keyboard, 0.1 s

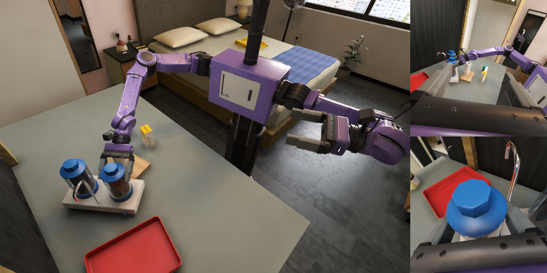R -305 659 458, -5 52 -85, -100 -4 3, 85. L 247 359 423, -93 7 37, 37 -8 93, 94. Base. Camera 834, 3 69 72, 100 -4 0

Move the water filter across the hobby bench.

R> d13 w2 q4 x10
